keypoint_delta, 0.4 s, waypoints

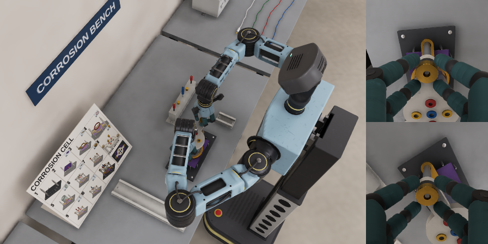R 119 1314 772, 1 100 0, 54 0 -84, 16, tips 18 -16 131, 19 16 131, -19 16 131, -19 -15 131. L 34 1313 605, 0 100 0, -84 0 54, 15, tips 18 16 131, 19 -16 131, -19 -15 131, -19 16 131. Base. Camera 2329, 2 87 50, 100 -3 0

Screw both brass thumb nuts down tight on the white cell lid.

R501500500486499470510500531t500499500i500500500m500501500r500500500 L500500501501500466497501531t501500500i500500500m500500500r500500500 B500500500
